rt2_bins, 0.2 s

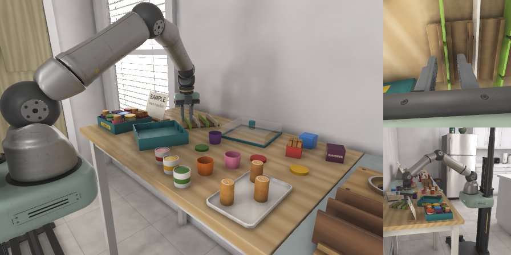R 646 159 35, 0 0 -100, 88 -48 0, 28. Base. Camera -38 -638 339, 63 71 -31, 74 -67 -1

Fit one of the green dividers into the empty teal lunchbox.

0 128 128 128 128 128 128 255 128 128 128
